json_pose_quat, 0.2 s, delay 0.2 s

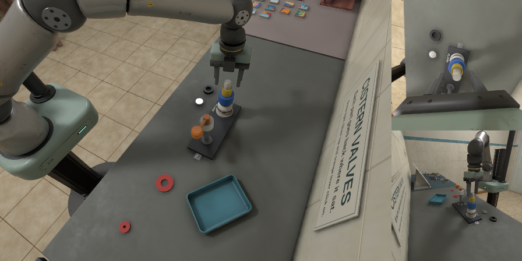R 537 445 167, 0 1 -100, 95 32 0, 58. Camera 712 -33 646, -30 46 -83, 87 49 -4
{"arm": {"position": [0.537, 0.445, 0.167], "rotation": [0.003, -0.585, -0.811, -0.001], "gripper": 0.058}}

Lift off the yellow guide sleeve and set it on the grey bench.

{"arm": {"position": [0.537, 0.445, 0.132], "rotation": [0.001, -0.616, -0.788, -0.003]}}
